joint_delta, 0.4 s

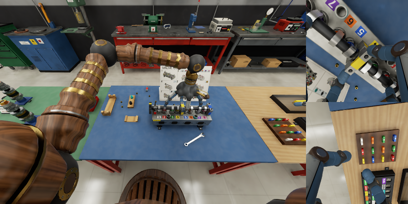R joints 93 106 -95 83 107 -87 31, 500 -795 258, 0 0 -100, 74 -67 0, 39, tips 0 -29 179, 145 0 158, 0 29 178, -140 0 163. L joints 13 100 -95 100 102 -83 94, 578 -108 171, -5 -1 -100, -99 -15 5, 58, tips 0 40 179, 116 0 177, -1 -37 178, -116 0 177. Torso joints 270. Base. Head 10 48. Camera 113 11 693, 65 12 -75, 18 -98 0

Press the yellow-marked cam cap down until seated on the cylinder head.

R501500501502500500501499t500500500i500500500m500500500r494500494 L511512499546474512543485t500481492i500500500m502521491r500500500 B500500499
